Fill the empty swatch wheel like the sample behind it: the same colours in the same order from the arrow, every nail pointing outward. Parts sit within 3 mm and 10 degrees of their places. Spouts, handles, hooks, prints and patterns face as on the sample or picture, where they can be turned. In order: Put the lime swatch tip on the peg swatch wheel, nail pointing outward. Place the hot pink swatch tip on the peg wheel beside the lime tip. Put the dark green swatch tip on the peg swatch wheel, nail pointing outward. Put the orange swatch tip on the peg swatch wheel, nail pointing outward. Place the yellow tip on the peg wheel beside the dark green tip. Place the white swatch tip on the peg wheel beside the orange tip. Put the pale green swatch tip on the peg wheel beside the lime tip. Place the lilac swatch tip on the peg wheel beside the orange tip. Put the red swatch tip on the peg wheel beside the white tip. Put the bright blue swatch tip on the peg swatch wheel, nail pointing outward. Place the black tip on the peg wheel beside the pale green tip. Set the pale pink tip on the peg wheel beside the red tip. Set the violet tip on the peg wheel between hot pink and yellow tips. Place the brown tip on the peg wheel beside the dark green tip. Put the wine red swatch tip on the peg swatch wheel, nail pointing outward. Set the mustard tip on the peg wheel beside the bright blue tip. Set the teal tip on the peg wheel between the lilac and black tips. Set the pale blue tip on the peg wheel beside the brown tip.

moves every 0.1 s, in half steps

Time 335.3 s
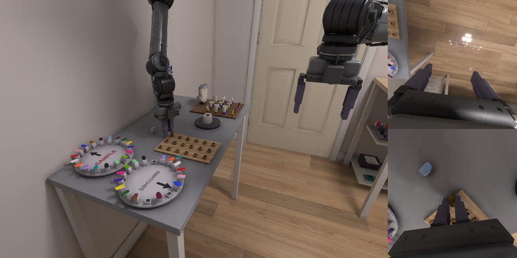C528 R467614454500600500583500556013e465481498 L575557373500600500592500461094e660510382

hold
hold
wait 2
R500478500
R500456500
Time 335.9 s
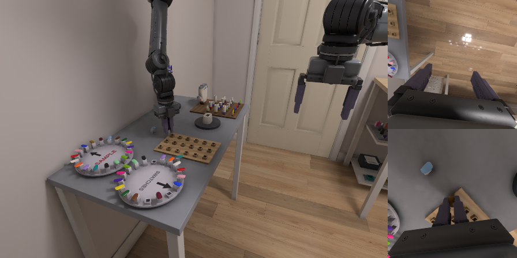C528 R467611454500600500583500556013e464480499 L575557373500600500592500461094e660510382

R499446496500504500500
R503446484500514500500
R506464462502534499500
R506488441500556500500e534538501
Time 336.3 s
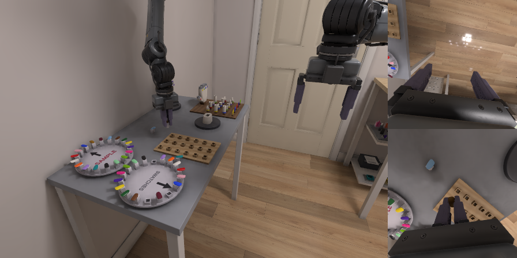C528 R468602448500600500592500539013e461474500 L575557373500600500592500461094e660510382

R510500423500572500500
R512502416500580500500
R510502410500582500500
R510502410500584500500
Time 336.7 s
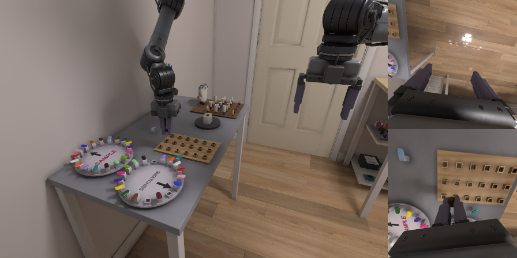C528 R470602429500600500598500478013e474490497 L575557373500600500592500461094e660510382

R510502410500584500500
R511502412500584500500
R511500412500584500500
R513502411500584500500
